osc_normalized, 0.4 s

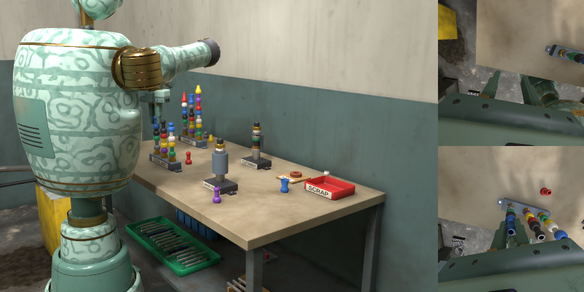R 382 81 1014, -1 -1 -100, 25 -97 1, 18. L 365 277 1051, -1 1 -100, -26 -97 0, 44. Base. Camera -742 -1181 1347, 74 62 -25, 64 -77 -1

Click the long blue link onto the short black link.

[-0.005, 0.002, -0.041, 0.000, 0.000, 0.000, 0.99, 0.000, 0.000, 0.000, 0.000, 0.000, 0.000, 0.20, 0.000, 0.000, 0.000]
